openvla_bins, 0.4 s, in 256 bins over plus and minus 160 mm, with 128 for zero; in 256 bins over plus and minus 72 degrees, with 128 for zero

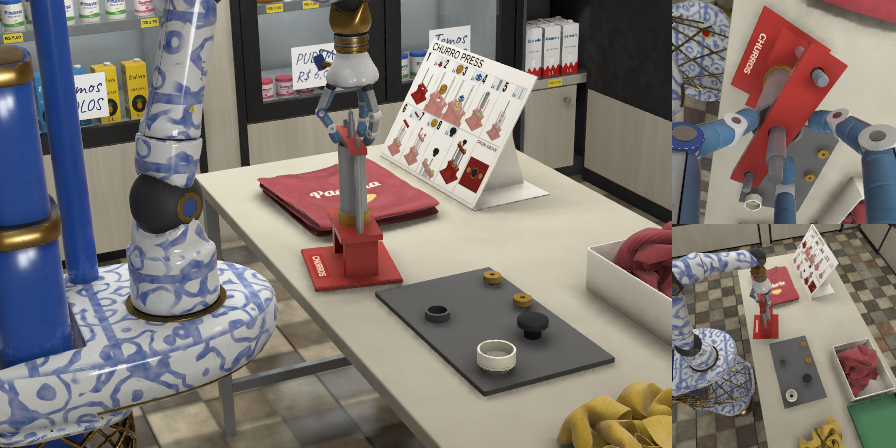R 33 -160 1972, 4 93 36, 98 -10 14, 47, tips 0 -32 147, 26 17 147, -27 17 148. Camera 851, -4 -93 -37

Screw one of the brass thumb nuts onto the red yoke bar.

128 128 128 128 128 128 104 128 128 128 129 128 128 128 127 128
